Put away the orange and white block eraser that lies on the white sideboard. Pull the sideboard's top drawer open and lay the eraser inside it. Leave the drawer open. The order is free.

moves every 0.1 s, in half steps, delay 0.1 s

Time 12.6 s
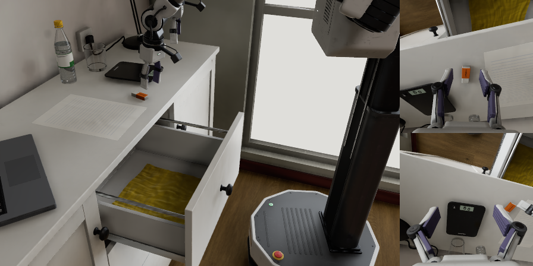C532 R482604584500600500493500400096e544500585 L461625538488599507443499418051e529521517

L460494526508502509500
L476496513
L489498507503500505500
hold
hold
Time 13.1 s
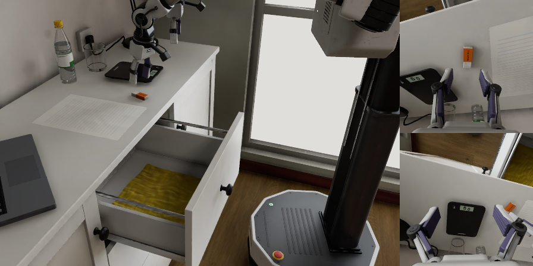C532 R482604584500600500493500400096e544500585 L452624544483598512442500419051e527529517

L503498497
hold
hold
R506496500
hold
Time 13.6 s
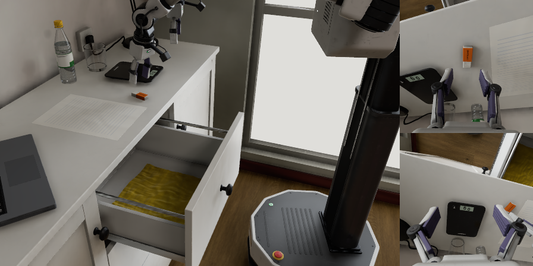C532 R482604584500600500493500400096e544499585 L452624543483598512442500418051e527529517

hold
hold
L501508498
L500518500
L499534502
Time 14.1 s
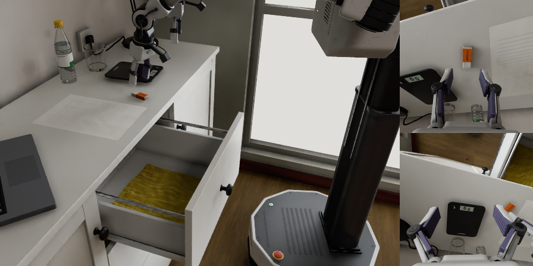C532 R482604584500600500493500400096e544499585 L452626543483598512442500419051e526531517

L496546502501498498500
L496546502
L499540502
R503498500 L502530501
L504522501
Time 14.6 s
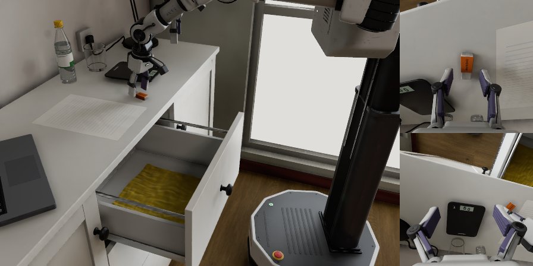C532 R482604584500600500493500400096e544499585 L450637544484598512443501418051e524543516

L504510501
hold
hold
L504498498499500502460
L504498498499500502460
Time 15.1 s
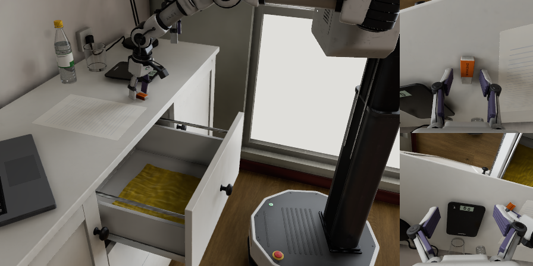C532 R482604584500600500493500400096e544499585 L450639544483598512443500418051e524544516

L503498500500500500460
L503498500500500500464
hold
hold
hold
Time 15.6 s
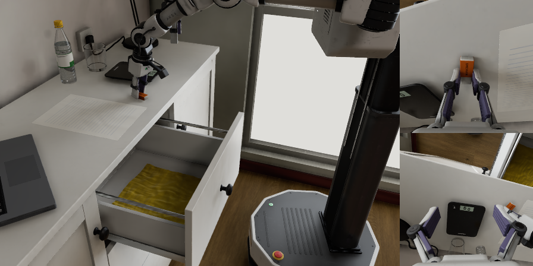C532 R482604584500600500493500400096e544499585 L450639544483598511443500418021e524545516

hold
L506496500
L506490500
L504478498500502500500
L505460497500506500500
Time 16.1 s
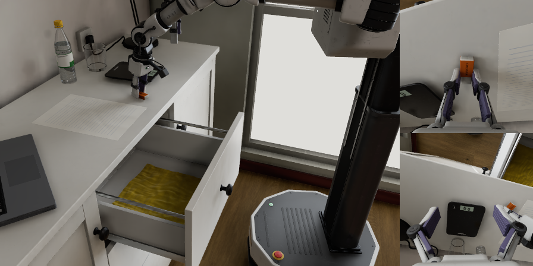C532 R482604584500600500493500400096e544499585 L450637544483598512442500418021e524543516

L508446494500510500500
L518444479500512500500
L529452459501514498500
L542474438501514498500
L551496425500514500500
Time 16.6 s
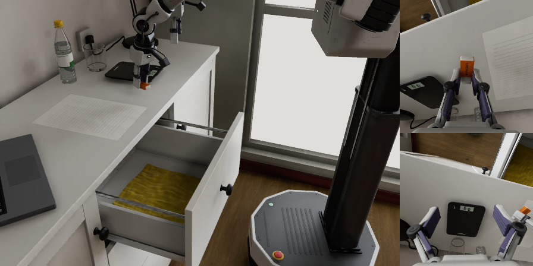C532 R482604584500600500493500400096e544499585 L456626536484598514434500425021e526525513

L556508416498514499500
L558510413498514499500
L558512413498514499500
L558514416498514499500
L558514416498514499500
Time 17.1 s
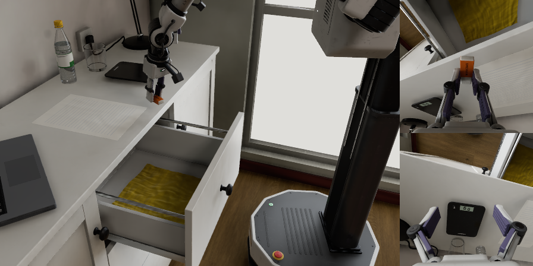C532 R482604584500600500493500400096e544499585 L470629513486598516424500435021e527513499

L555512420498514499500
L546510434498510499500
L537508447498508499500
L527506465498506499500
L517504480500504500500
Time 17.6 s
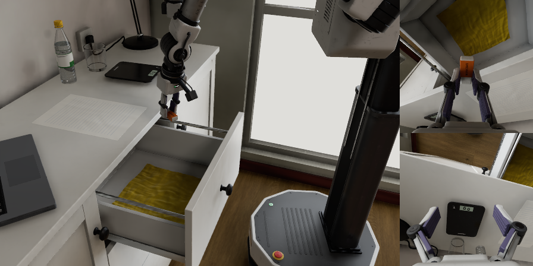C532 R482604584500600500493500400096e544499585 L481632496488598517419500442021e526510485

L509500492
hold
L503498503498500499500
hold
hold
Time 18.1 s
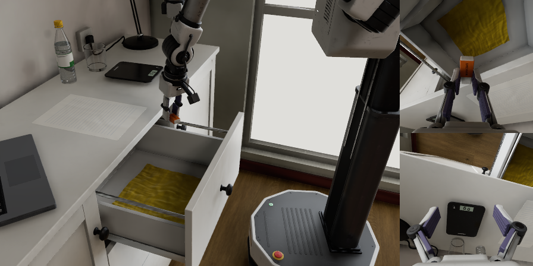C532 R482604584500600500493500400096e544499585 L481632495488598517418500442021e527509483

L503506500
L503518500
L503534503
L503550503
L502570501
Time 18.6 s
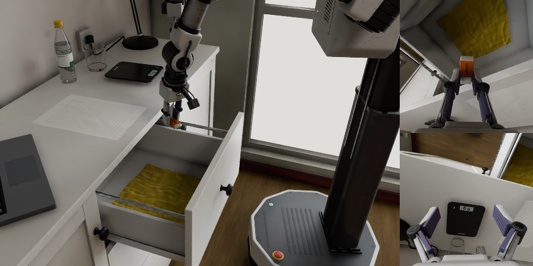C532 R482604584500600500493500400096e544499585 L481639495489598517418501442021e524516484

L502584501
L503592503
L504596501500500503500
L504596501
L504598501
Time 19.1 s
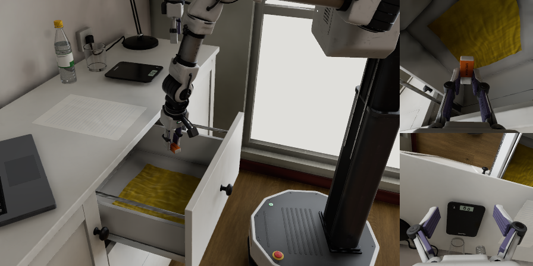C532 R482604584500600500493500400096e544499585 L481662496489598517418501443021e519533485

L502598501
L502598501
L504594501
L504586501
L502570501
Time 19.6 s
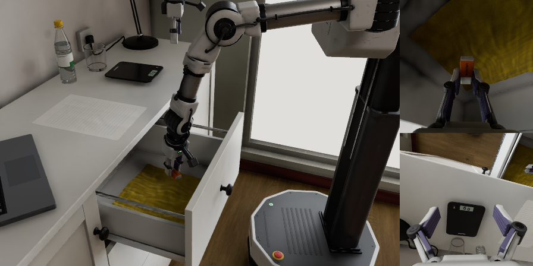C532 R482604584500600500493500400096e544499585 L481691496489598517418501443021e520565486

L502552501
L503538500
L504530501
L504520501
L504514501
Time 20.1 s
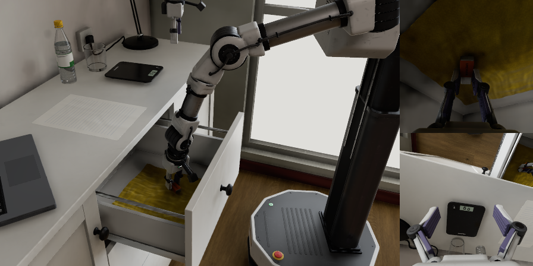C532 R482604584500600500493500400096e544499585 L481702496488598517418500442021e522576486

L502506501
hold
hold
hold
hold
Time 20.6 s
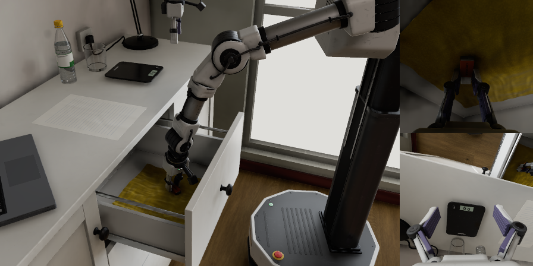C532 R482604584500600500493500400096e544499585 L481703496488598517418500443021e523579486

hold
L506496500
hold
hold
hold
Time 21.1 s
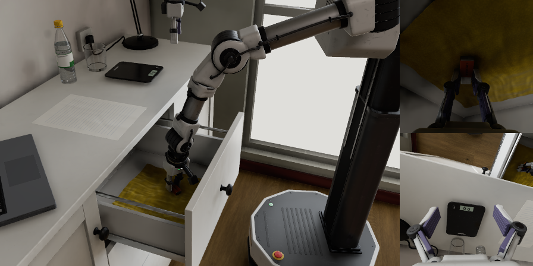C532 R482604584500600500493500400096e544499585 L481703496488598517418500442021e523579486

L503496500500500500524
hold
hold
L504498501
hold
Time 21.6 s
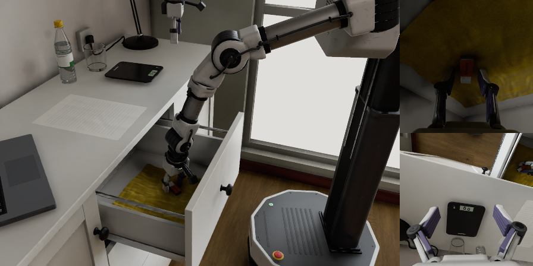C532 R482604584500600500493500400096e544499585 L481703496488598517418500442045e523579486

hold
L504492501
L504484501
L503468500
L506450500
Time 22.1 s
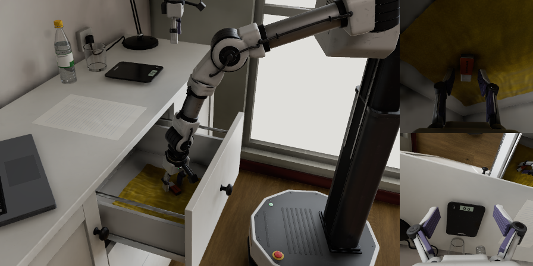C532 R482604584500600500493500400096e544499585 L481700496488598517418500442045e522575486

L504430501
L504412501
L506400500
L506394500
L507394501
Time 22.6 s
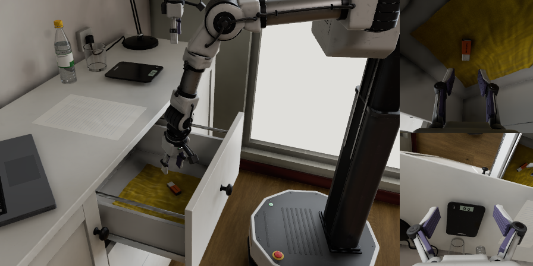C532 R482604584500600500493500400096e544499585 L481677496487598517418499442045e518551485

L507392501
L507392501
L504394501
L504396501
L504398501
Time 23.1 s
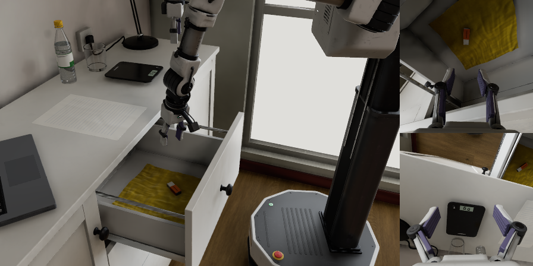C532 R482604584500600500493500400096e544499585 L481649495487598517418499442045e521524484

L504406501
L504422501
L504444501500500500540
L503464503500500500540
L502480501501500498540
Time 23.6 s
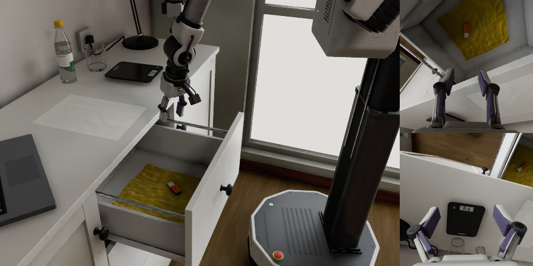C532 R482604584500600500493500400096e544499585 L482631495487598517418499442065e527508484

L502490501501500498531
L502496501500500500500
hold
hold
hold
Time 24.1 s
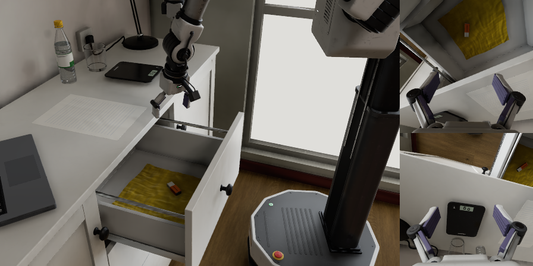C532 R482604584500600500493500400096e544499585 L482630495488598517418500442096e527508483

hold
hold
hold
L503500503
hold
